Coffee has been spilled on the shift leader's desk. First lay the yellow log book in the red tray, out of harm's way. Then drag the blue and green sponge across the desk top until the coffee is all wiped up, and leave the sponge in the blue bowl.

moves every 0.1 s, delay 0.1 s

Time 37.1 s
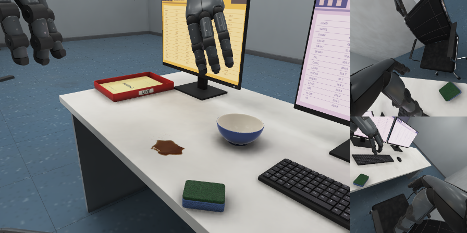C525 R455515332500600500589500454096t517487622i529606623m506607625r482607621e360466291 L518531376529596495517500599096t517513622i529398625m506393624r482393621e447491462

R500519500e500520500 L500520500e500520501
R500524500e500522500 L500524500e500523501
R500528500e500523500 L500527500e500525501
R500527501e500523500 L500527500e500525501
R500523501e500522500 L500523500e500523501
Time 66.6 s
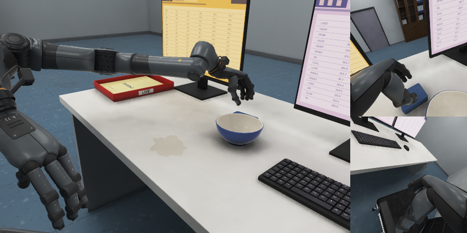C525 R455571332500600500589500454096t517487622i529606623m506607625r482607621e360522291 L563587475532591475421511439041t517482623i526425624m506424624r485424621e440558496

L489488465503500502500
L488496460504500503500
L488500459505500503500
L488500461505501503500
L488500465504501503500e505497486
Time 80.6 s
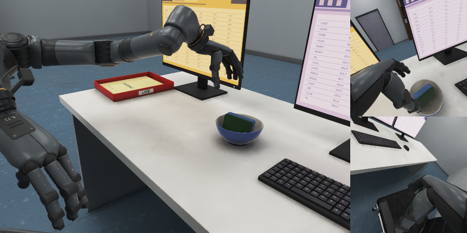C525 R455571332500600500589500454096t517487622i529606623m506607625r482607621e360522291 L542562448528595483425510435082t517503624i528404625m506403625r483404621e442550494

hold
hold
hold
hold
hold
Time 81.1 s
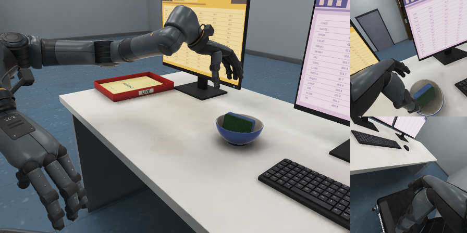C525 R455571332500600500589500454096t517487622i529606623m506607625r482607621e360522291 L542562448528595483425510435082t517503624i528404625m506403625r483404621e442550494

hold
hold
hold
hold
hold
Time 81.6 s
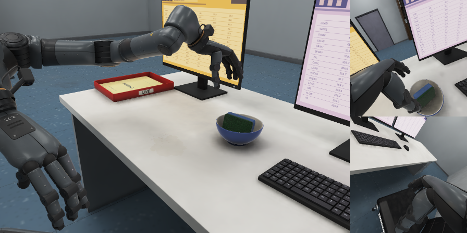C525 R455571332500600500589500454096t517487622i529606623m506607625r482607621e360522291 L542562448528595483425510435082t517503624i528404625m506403625r483404621e442550494

done
